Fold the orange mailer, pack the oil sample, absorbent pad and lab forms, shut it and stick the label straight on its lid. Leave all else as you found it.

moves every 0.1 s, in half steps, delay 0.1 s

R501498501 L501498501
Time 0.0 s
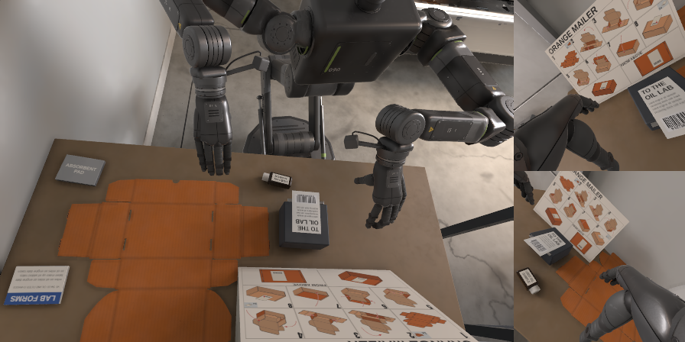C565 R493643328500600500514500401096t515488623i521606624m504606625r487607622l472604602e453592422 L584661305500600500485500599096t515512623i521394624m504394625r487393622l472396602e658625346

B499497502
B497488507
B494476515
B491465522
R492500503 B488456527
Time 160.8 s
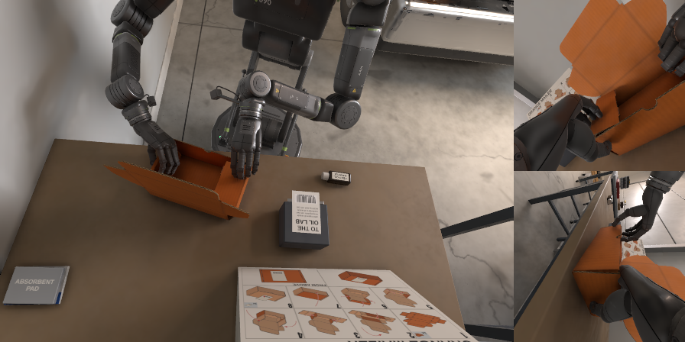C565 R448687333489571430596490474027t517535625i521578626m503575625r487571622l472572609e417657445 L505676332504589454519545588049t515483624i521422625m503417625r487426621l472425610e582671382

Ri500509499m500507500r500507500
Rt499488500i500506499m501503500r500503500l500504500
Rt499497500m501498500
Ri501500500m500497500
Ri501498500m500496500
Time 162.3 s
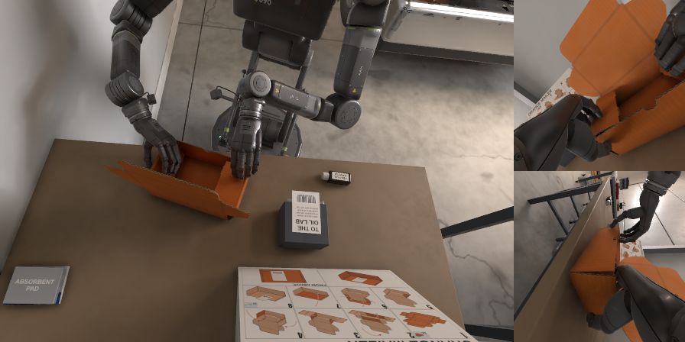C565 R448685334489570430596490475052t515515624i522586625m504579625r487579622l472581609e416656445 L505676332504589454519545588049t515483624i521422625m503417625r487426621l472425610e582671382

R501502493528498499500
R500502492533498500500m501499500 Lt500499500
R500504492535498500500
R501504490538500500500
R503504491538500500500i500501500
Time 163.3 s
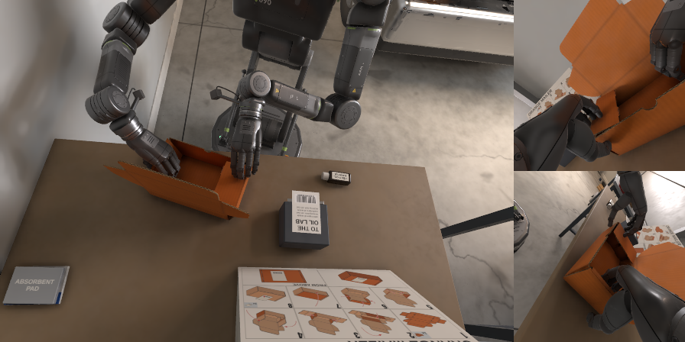C565 R448687333491597478597503475051t515515624i521584625m504580626r487579622l472581609e422645420 L505676332504589454519545588049t515483624i521422625m503417625r487426621l472425610e582671382

R501504493524500501500i500496500
R500502494513500501500m499499500
Ri500497500
Ri500497500
Rm500499500
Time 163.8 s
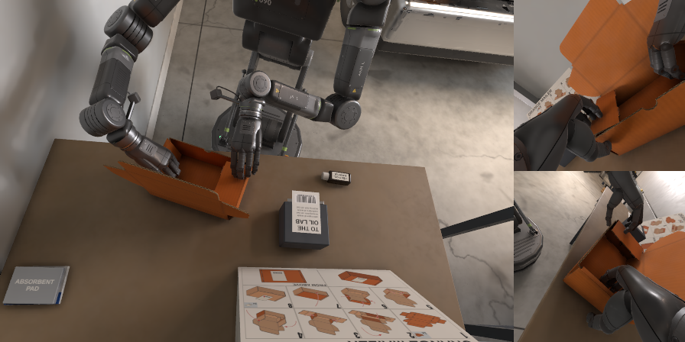C565 R448687333491599492597507476049t515515624i521580626m503579625r487579622l472581609e425642415 L505676332504589454519545588049t515483624i521422625m503417625r487426621l472425610e582671382

Rt501507500i500501500m501496500r500493500
Rt502519501m500491502r498491502
Rt503527497m500501500r499484496
Rt504528494i500489500m500489499r500484496
Rt504527492i502490501m500484495r501484495
Rt504531487i502483497m500484495r501485495
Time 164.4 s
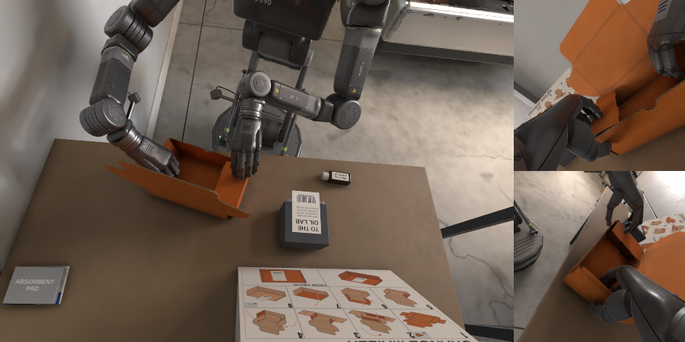C565 R448688333491599491597507476024t518536624i521576626m504573626r486569621l472581609e425642415 L505676332504589454519545588049t515483624i521422625m503417625r487426621l472425610e582671382

Rt504532485i501483496m501484494
Rt503533485i501484496m501485494
Rt502532483i500484495m501485493r502490496
Rt502532482i498485494m501486492r502491496
Rm501486492r502490495
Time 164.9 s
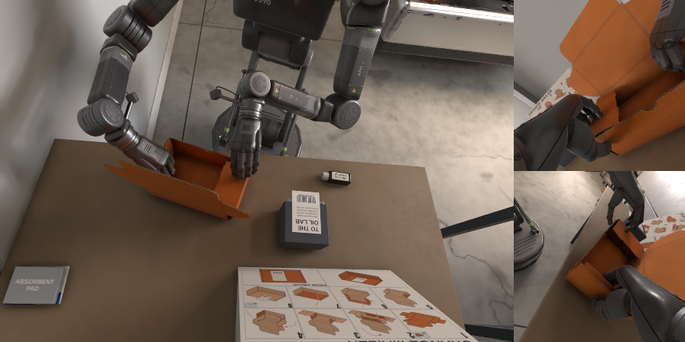C565 R447688333490599492597507476004t518543623i524562624m504561622r486560619l471581609e424642415 L505676332504589454519545588049t514483624i521422625m503417625r487426621l472425610e582671382

hold
hold
R508498497489500498500t499513495i498506502m499507504r501506504l501496500
R507498498477500498500t498501500i498504502m499506504l501490500
R508500500467500500500t498504498i498502501m499504502r501504503l501485500
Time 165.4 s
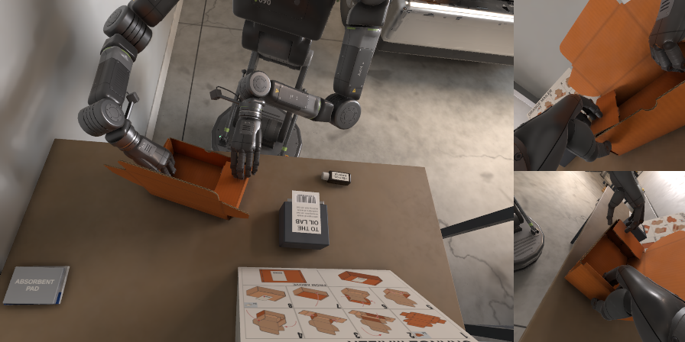C565 R447688333490599490597507476004t518542623i523562623m505560622r486559619l472580609e424642416 L505676332504589454519545588049t514483624i521422625m503417625r487426621l472425610e582671382

R507502498465500500500l501487500
R504502498465502500500m500499500r500499500
R504500498465502500500l500497500
R506502500463500499500r500499500
R506502500462500500500r500499500
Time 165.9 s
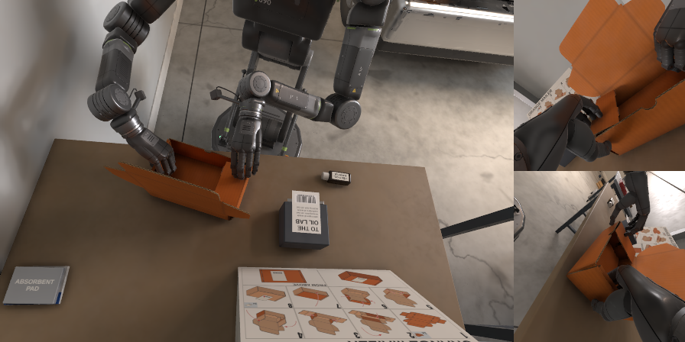C565 R447688333490592463597500474009t516541623i521564624m504564625r487563622l473564609e419649429 L505676332504589454519545588049t514483624i521421625m503417625r487425621l472425610e582671382

R507504498462502500500
R508504497462502500500e495524553
R506504497465502500500r500498499
R506502497470500500500
R506506497480500501500
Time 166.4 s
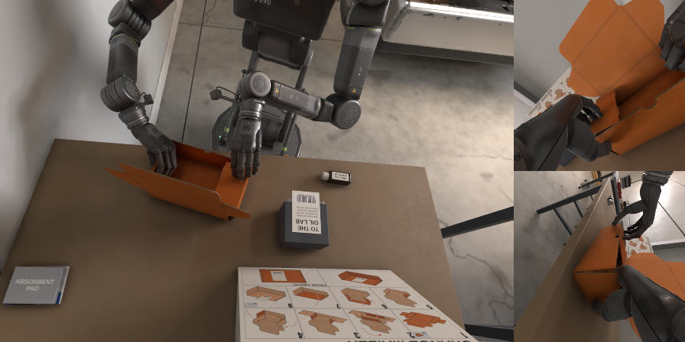C565 R447688333489577437596492474010t516540624i521564624m504564625r487563622l472564609e417655442 L505676332504589454519545588049t515483624i521421625m503417625r487425621l472425610e582671382

R506512497489500500500
R504518498
R504520498
R504522498r500499500
hold
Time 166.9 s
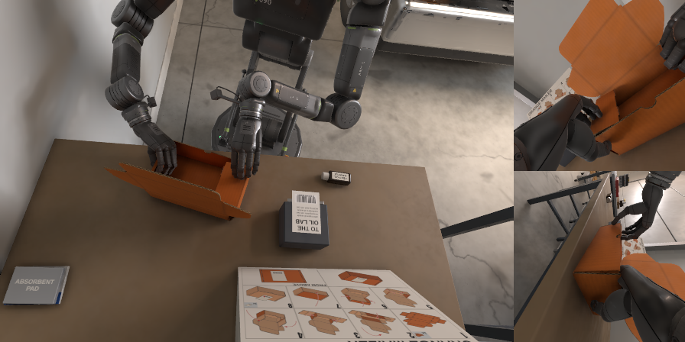C565 R448687332489572431596489473011t517538624i521564624m504564625r487562621l472564609e417657444 L505676332504589454519545588049t515482624i521421625m503417625r487425621l472425610e582671382

hold
hold
L501526501512510490500t501500500i500501500m501506501r500501500l500499500
L497524506514520483500t500506500i500496500m501500501r500494501l500492500
L493520510513528477500t500513500i500490500m501494501r501490501l500484499
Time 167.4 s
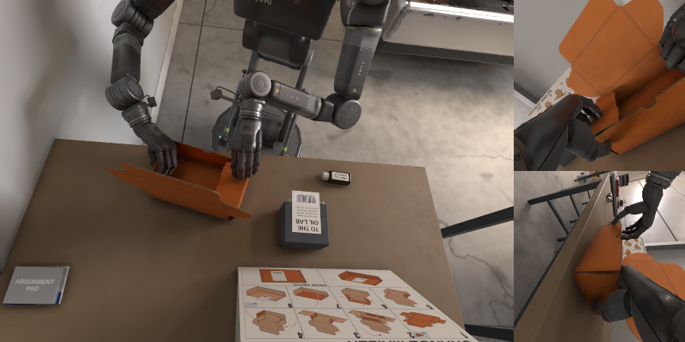C565 R448688332489572432596489473011t516539624i521564624m504564625r487562622l472564609e417657444 L505676332505589454521544587049t515482624i521420625m503417625r487425621l472425610e582671382

L491516513513534474500t500515500i501490500m501493500r501485500l500484498
L492510509512536476500i501492500m501495500r501486499
L499504504511538483500t500505500i501495500m501498500r500492499
L504500501509540487500i500497500
L510500495508540491500m501500501
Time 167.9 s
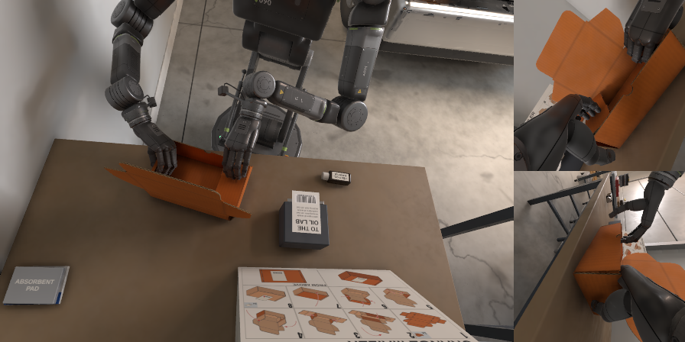C565 R448688332489572432596489473010t516539624i521564624m504564625r487562622l472564609e417657444 L503678335510590458551532580076t515498625i521407625m504407625r488408622l472407608e586668378

L510500493508540494500
L511498491508540494500i500501500m501501500e556468478
L511498491511540494500i500502500m501502500e551462474
L509498487512540492500i500503500
L508500486514538491500m500502500
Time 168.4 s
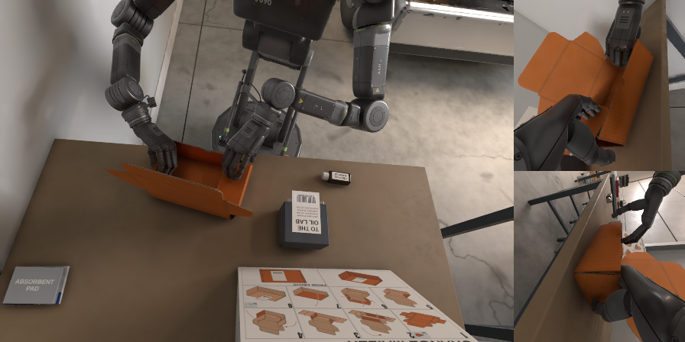C565 R448688332489572432596489473010t516539624i521564624m504564625r487562622l472564609e417657444 L505677334501593463579522557076t515498625i521407625m505407625r488408621l472407608e600659371

L509500484514538491500
L508502486515538492500
L506504484515538492500i500502500
L505504483515538492500
L504506481515540492500
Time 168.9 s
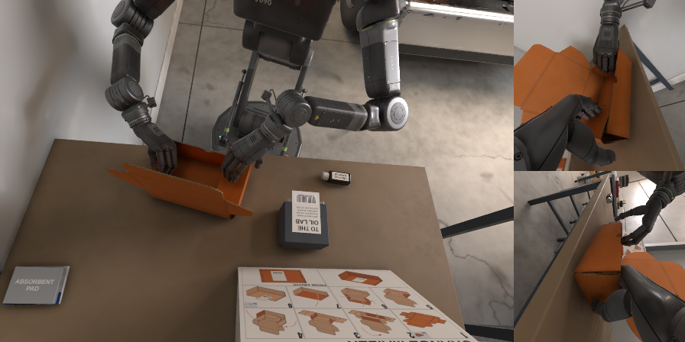C565 R448688332489572432596489473010t516539624i521564624m504564625r487562622l472564609e417657444 L507676331497596474595512530075t515498625i521409625m504409625r488408621l472407608e606650366

L502506480515540492500m500501501
L501508482514540494500
L499510480514540494500
L499514480512538492500i500499500
L499514480512538492500m500499501
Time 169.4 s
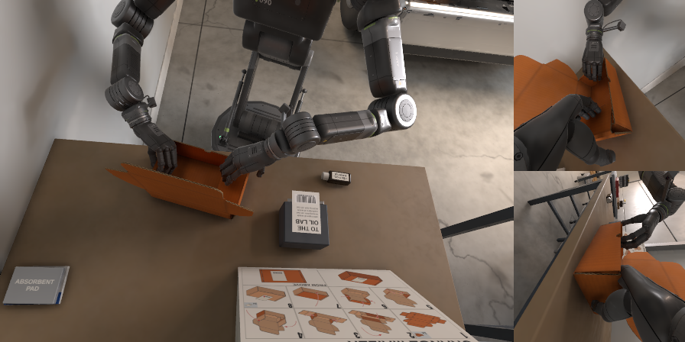C565 R448688332489572432596489473010t516539624i521564624m504564625r487562622l472564609e417657444 L507676327493599485600507501073t515498625i521410625m504410625r488408621l472407608e604645362

L499516480514538491500
L498520479517538488500m500499501
L495522479514536483500m500499501
L493532475501522476500
L493542472486508471500
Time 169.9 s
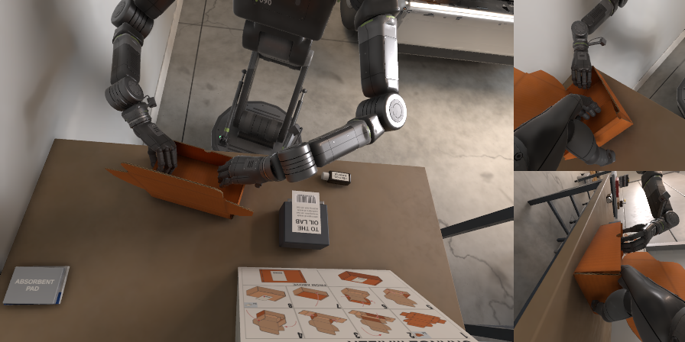C565 R448688332489572432596489473010t516539624i521564624m504564625r487562622l472564609e417657444 L506678323497600498595502468076t515498625i521408625m505407625r488408621l472407608e589639357

L496550469476500470500
L496538472476498475500i500503501m499502501
L498520482484498485500
Li500503501m500501500
Lm500500499
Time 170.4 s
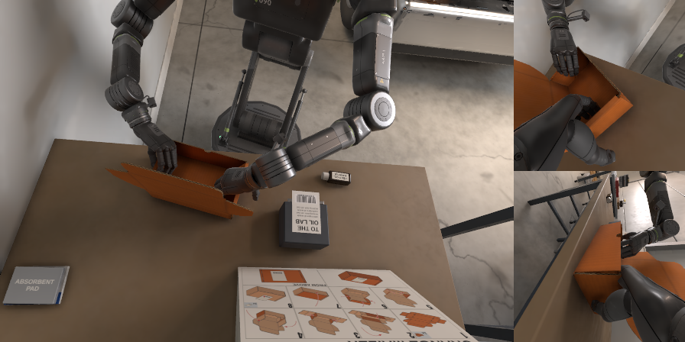C565 R448688332489572432596489473010t516539624i521564624m504564625r487562622l472564609e417657445 L506686316514598484593481468075t515498625i521407625m504408626r488408621l472407608e584637356

Li499503500
hold
Lt502486500i500499500m500514500r500515500
Lt504471500m499510502r498513501
Lt504468499m500505500r497517499
Lt504468495i500514500m500504499r499516497
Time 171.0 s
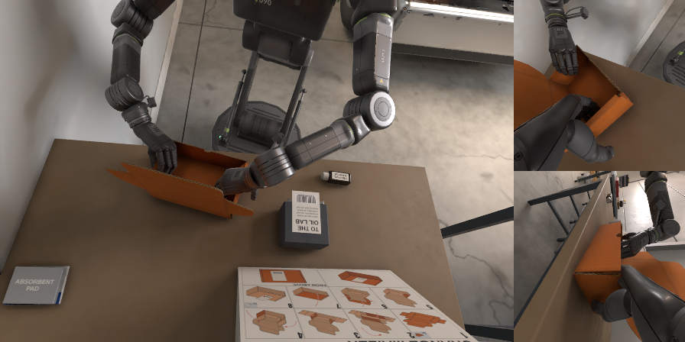C565 R448688332489572432596489473010t516539624i521564624m504564625r487563622l472564609e417657445 L506686316515597483593480468060t516486625i521407626m504415626r487418622l472407608e584637356

Lt504470492i501515501m501514499r500516497
Lt503477493i502517500r501515496
Lt502481493i501517498r501515495
Lt503474486i500517497r501515494
Lt502472484i499516496r502514494
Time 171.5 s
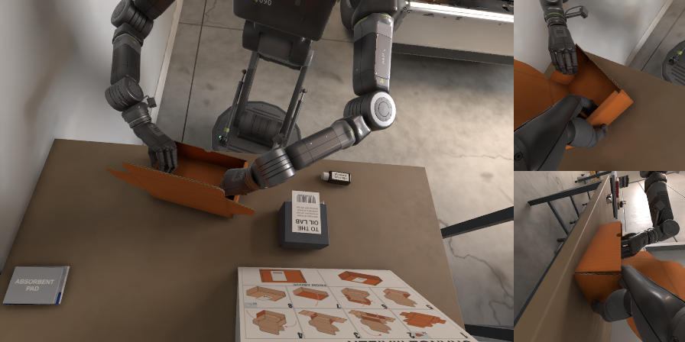C565 R448688332489572432596489474010t516539624i521564624m504564625r487563622l472565609e417657444 L507686316515597483593480469007t521452621i523430625m504429626r486436618l471407608e584637356

Lt501472484i499516495r503514493
Lt500472483
Lt499471483
Lt498470482
R500500500500500500500
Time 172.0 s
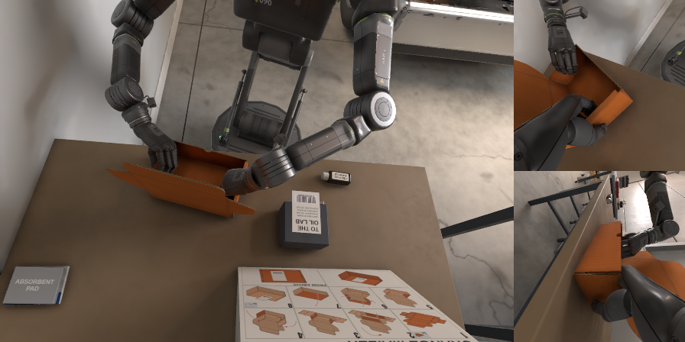C565 R448688332489572432596489474010t516539624i521564624m504564625r487563622l472565609e417657444 L507686316515597483593480468006t520451622i523431625m504430626r487437618l472407608e584637356

hold
hold
hold
hold
R501498501500500500500
hold
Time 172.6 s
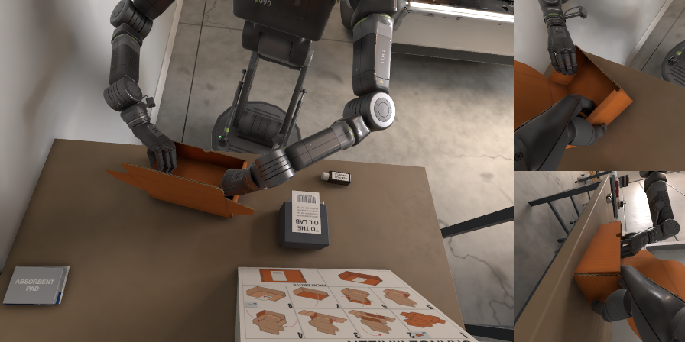C565 R447688332489573433596490473010t515539624i521564624m504564625r487563622l472565609e417656444 L506686316515597483593480468005t520451622i523431625m504430626r487437618l472407608e584637356

hold
hold
hold
R501498501500500500500
hold
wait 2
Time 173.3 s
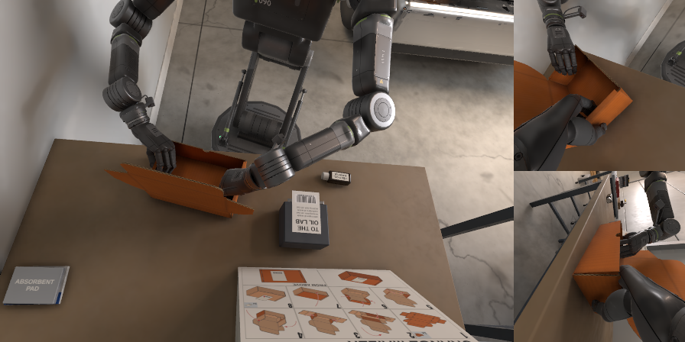C565 R447688332489574433596490474010t515539624i521564624m504564625r487563622l472565609e417656444 L506686316515597483593480468005t520450622i523431625m504430626r487437618l472407608e584637356

Rt501506498 L500502503492498509500t495509503i498498501m500505500r501493504l501508501
Rt500500499i500501500m500502500r501501500l500502500 L499504504482498516500m500511500l501514501
Rt500491501i500503501m500503501r500504500l500504500 L499508507475498524500t496505501i498500500m500501499r501494503l501518501
Rt500487501i500504501m500504501r500505500l500505500 L500508506474500525500t500495498i499503499r500499501l500517500
Rt500487501m500503500r500505500l500504500 L502508504474500528500t500492497i500504499m500498498l500513500
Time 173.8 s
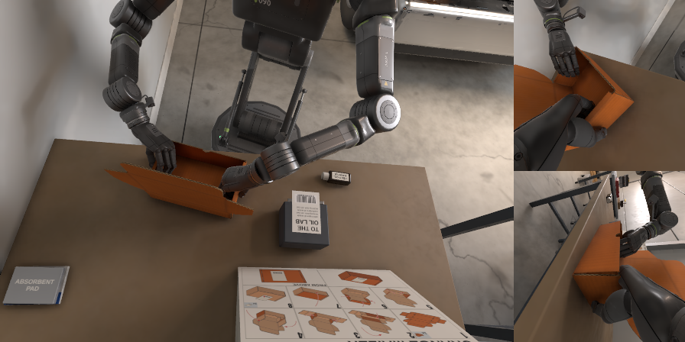C565 R447688332489574433596490473019t515533624i521566625m504567626r487566622l472568609e417656444 L505687316502595470595488471011t516457624i521431625m504433625r488431621l472426609e593642358

Rt500492500r500503500 L500506506474500528500t500494498m500502499
Rt500497500 L500506506471500525500i500504500m500502500
L499506504471500522500r500501500
L500504503468500522500
L500504503470498521500t501496499m500502499
